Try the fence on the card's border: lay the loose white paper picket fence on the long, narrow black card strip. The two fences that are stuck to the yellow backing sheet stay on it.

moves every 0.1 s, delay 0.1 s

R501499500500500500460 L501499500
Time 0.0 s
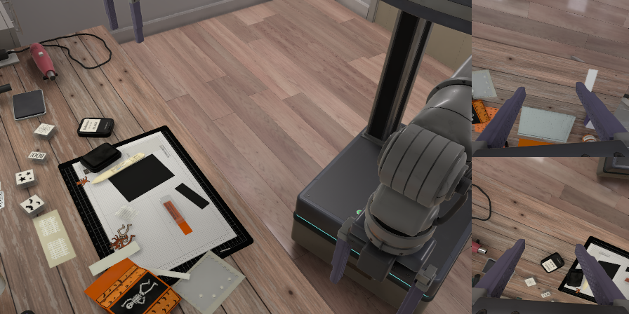C545 R439637489500600500575500434080e464574494 L543637323500600500575500434080e560574341

R501499493500503500460 L502499502
R503499483500507500460 L505499504
R504499468500513500500 L508499507
R505499456500517500467 L511499510
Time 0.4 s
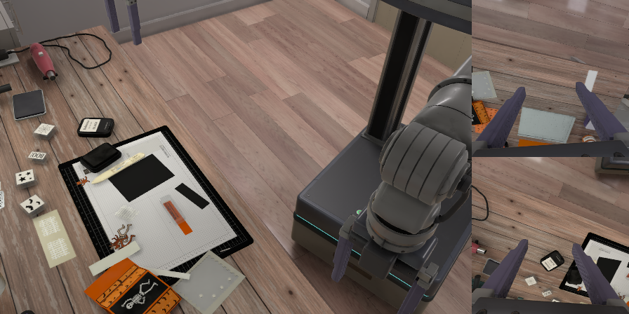C545 R440637485500600500572500430066e464574492 L544637324500600500575500434080e560574342

R506499447500521500500 L513499512
R507499444500523500500 L515499513
R507499442500524500500 L515499513
R507499441499524500500 L515499514
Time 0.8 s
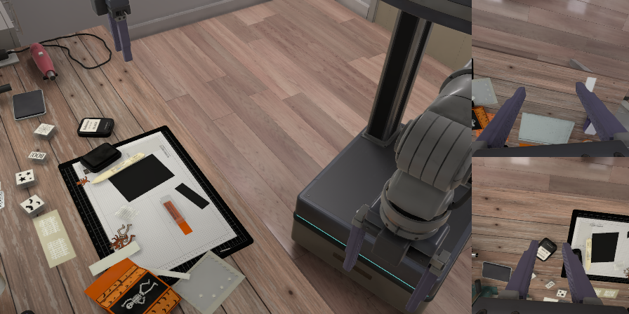C545 R441637465500600501549500413037e465574475 L549637328500600500575500434080e565574346

R506499442499524500500 L514499514
R507499442500524500500 L515499513
R507499442500524500500 L515499513
R507499441500524501500 L515499513
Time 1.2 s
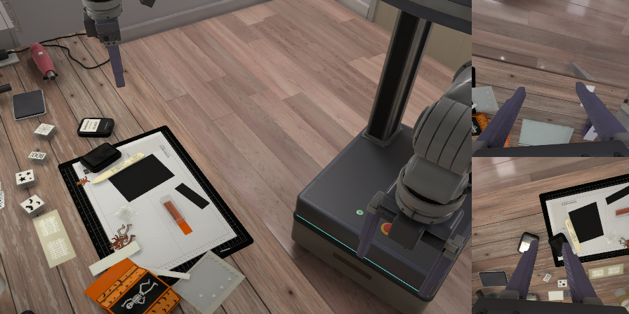C545 R443637442500600501519501402037e465574456 L555637333500600500576500434080e571574351

R506499442499524501500 L515499514
R506499441499524500500 L515499514
R507499441499524500500 L515499514
R507499442500523500500 L514499513
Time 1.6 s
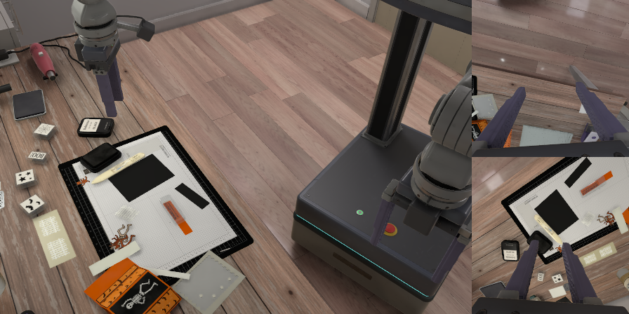C545 R445637419500600500487500401037e466574435 L561637338500600500576500434080e576574357

R507499446500522500500 L514499513
R506499450500521500500 L513499512
R504499461499517500500 L510499510
R503499471499512500500 L507499507
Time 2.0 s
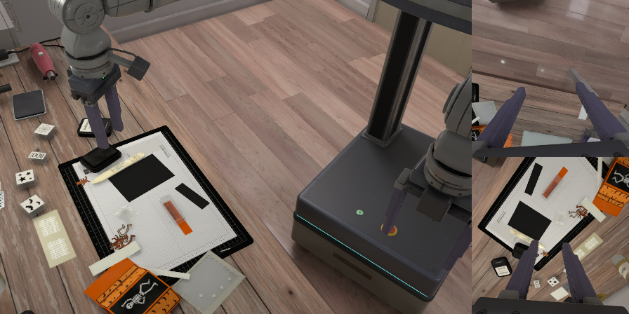C545 R447637397500600501457501410037e466574412 L566637343500600500575500434080e582574362

R502499483499507500500 L505499504
hold
hold
hold
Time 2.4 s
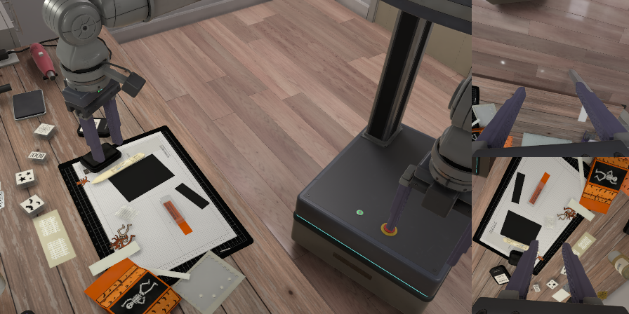C545 R447637392500600500451500413037e466574408 L567637344500600500575500434080e583574363

hold
hold
R501499500
L501499501
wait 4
R500502501e500504500 L500503500e500504500
R500508501e500510500 L500508500e500510500
R500516500e500517500 L500516501e500517500
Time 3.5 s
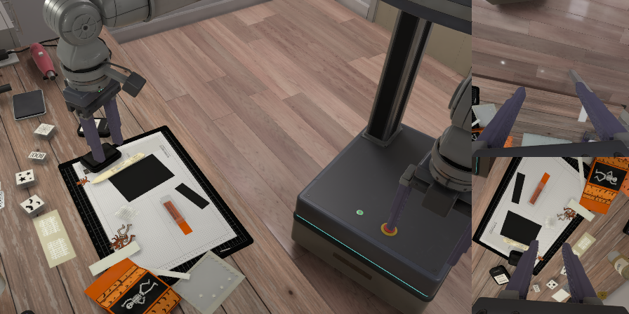C545 R447638392500600500452500412037e466575408 L567637344500600500575500434080e583575363

R500522500e500522499 L501522501e500522500
R501528500e500525499 L501528501e500525500
R501531501e500525500 L501531500e500525500
R501531501e500525500 L500531500e500525500
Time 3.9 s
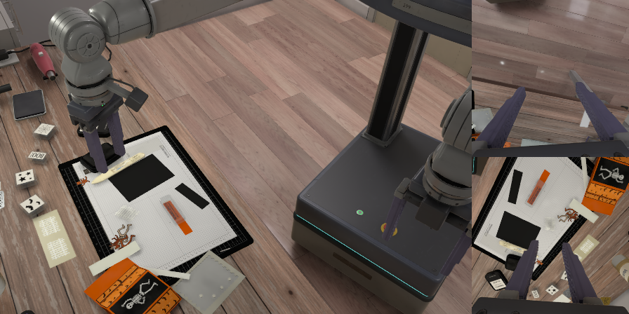C545 R447645392500600500452500412037e466582408 L567645344500600500575500434080e583582363

R500530500e500525500 L500530500e500525500
R500531500e500525499 L500531500e500525500
R500530500e500525499 L501530501e500525500
R501531501e500525500 L501531501e500525500
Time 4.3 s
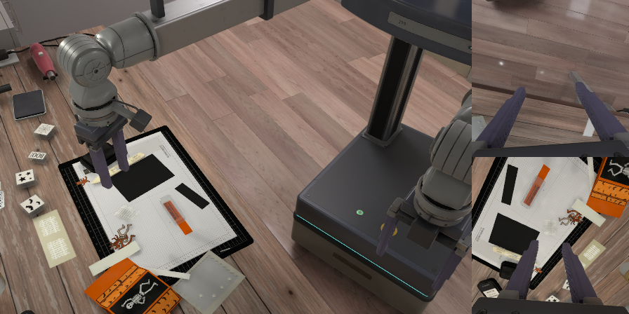C545 R447655392500600500452500412037e466593408 L567655344500600500576500434080e583593363

R501530501e500525500 L501530501e500525500
R501531500e500525500 L500531500e500525500
R500530500e500525499 L500530500e500525500
R500530500e500525499 L500530500e500525500
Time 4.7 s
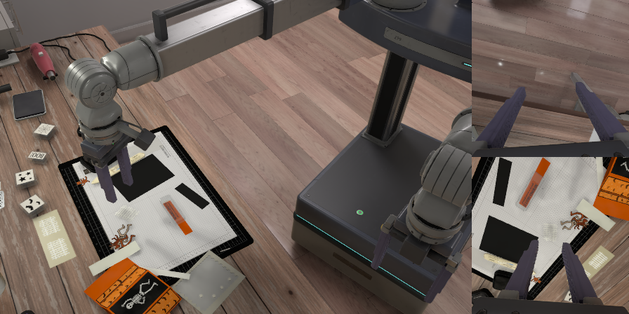C545 R447665393500600500452500412037e466603408 L567665344500600500575500434080e583603363

R500529501e500525500 L501529500e500525500
R500526501e500525500 L501526500e500525500
R501520500e500521500 L501520500e500521500
R501511500e500512499 L500511501e500512500
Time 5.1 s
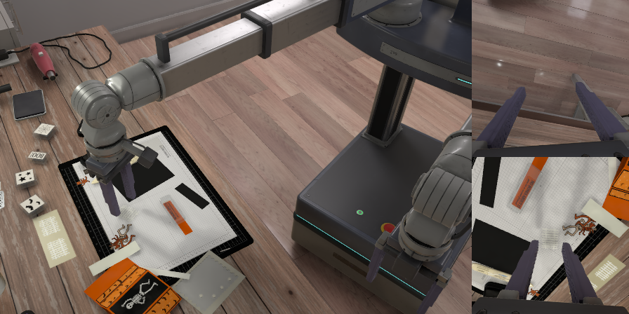C545 R447675393500600500452500412037e466613408 L567675344500600500575500434080e583613363

hold
hold
hold
hold
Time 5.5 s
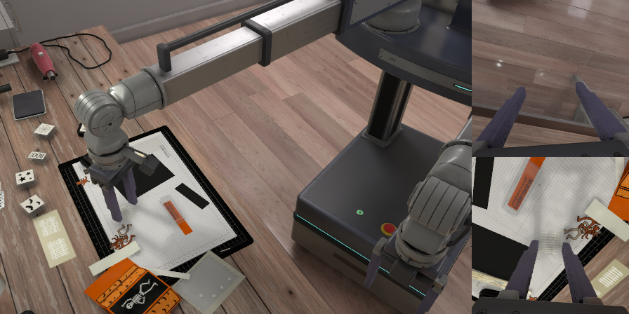C545 R447679392500600500452500412037e467616408 L567678344500600500576500434080e583616363

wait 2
R500500500 L501500500
R500501500 L501501500
R500502500 L500502500
R501503501 L500503500
R501503501 L500504500
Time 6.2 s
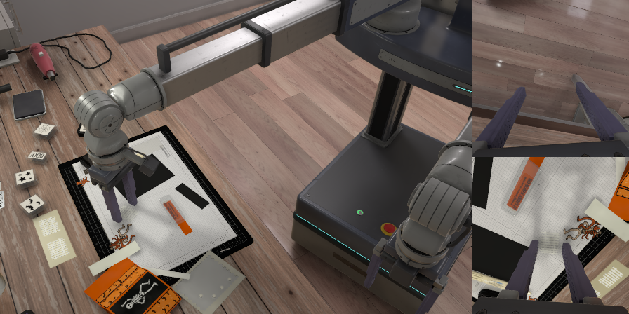C545 R447679392500600500452500412037e466616408 L567679344500600500575500434080e583616363

R500504501 L501504500
R500504500 L501504500
R500504500 L500504501
R500499500e500500500 L500499500e500500500
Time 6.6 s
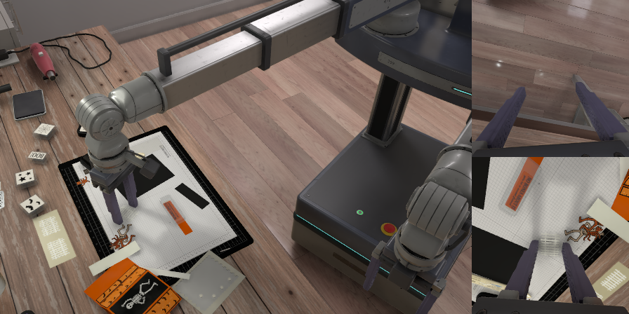C545 R447681393500600500452500412037e466618408 L567681344500600500575500434080e583618363

hold
hold
hold
hold
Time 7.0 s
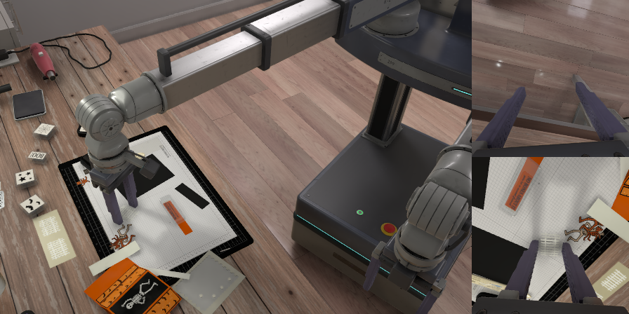C545 R447681393500600500452500412037e466618408 L567681344500600500575500434080e583618363

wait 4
R500499500500500500496
hold
hold
hold
R501499501500500500496
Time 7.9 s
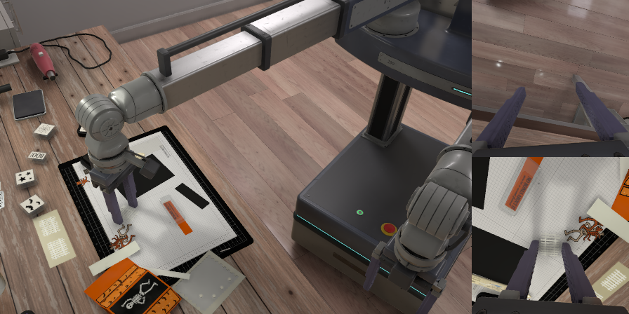C545 R447681392500600500452500412034e466618408 L567681344500600500575500434080e583618363

hold
R500499501500500500496
hold
hold
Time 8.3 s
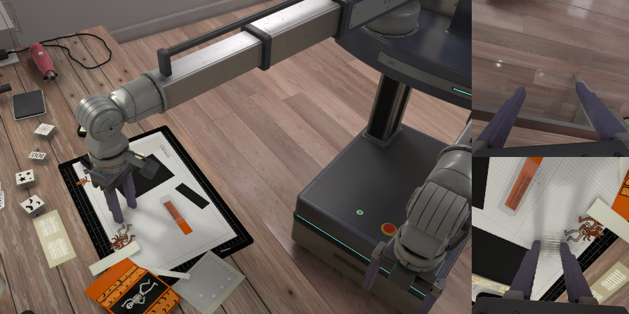C545 R447681393500600500452500412031e466618408 L567681344500600500575500434080e583618363

hold
R500499500
R500498500 L500498500
R500493500e501494500 L500493500e500494500
R500485500e500486500 L500485500e500486500
R501477501e501479500 L501477501e500479500
R501476501e501477500 L501476501e500477500
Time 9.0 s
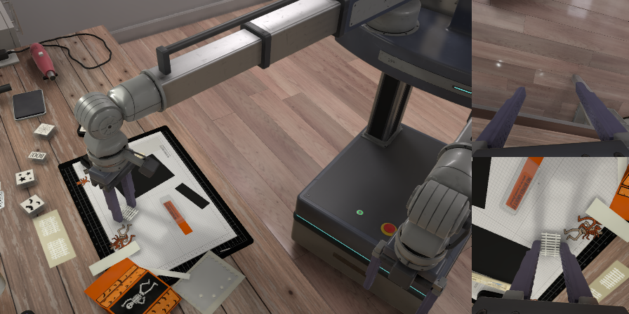C545 R447679392500600500452500412031e466616408 L567679344500600500575500434080e583616363

R501481501e500483500 L501481501e500483500
hold
R500497500
L500500500
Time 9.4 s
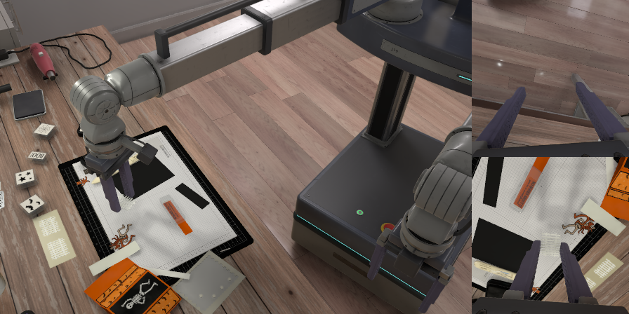C545 R447672393500600500452500412031e466609409 L567672344500600500575500434080e583609363

hold
hold
R509499504500502500500
R519499508500504500500
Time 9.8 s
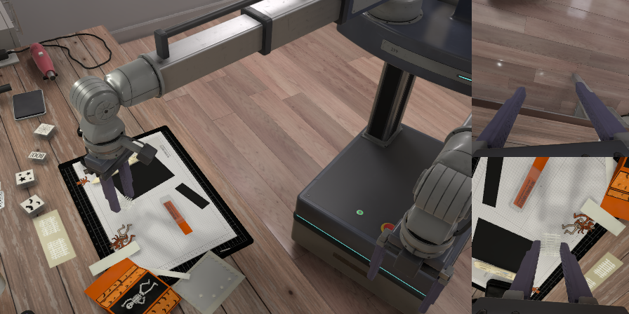C545 R447672393500600500452500413031e466609408 L567672344500600500576500434080e583609363

R532498512500507500500
R539498515500508500500
R544499517500509500500
R545499518500510500500
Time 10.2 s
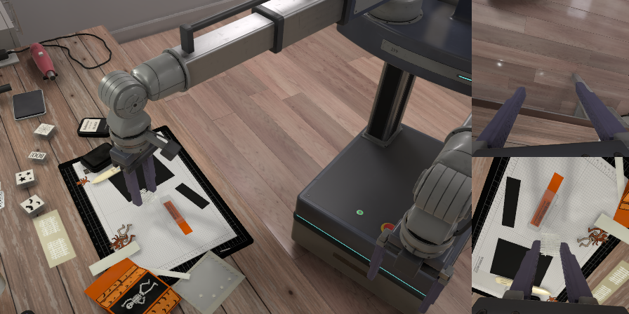C545 R459672397500600500444500417031e476609412 L567672344500600500575500434080e583609363

R542499517500510500500
R537499515500508500500
R529499512500506500500
R520499509500505500500
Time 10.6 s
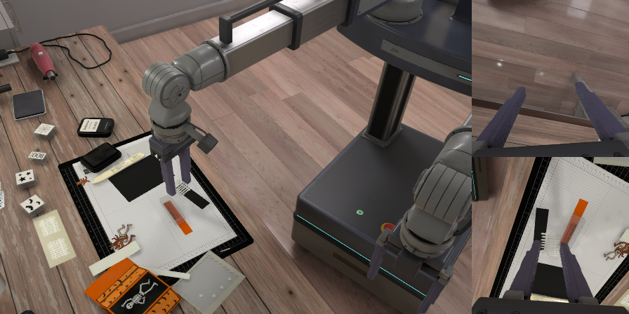C545 R476672403500600500434500425031e495609420 L567672344500600500575500434080e583609363

R510499505
hold
R501499500
hold
hold
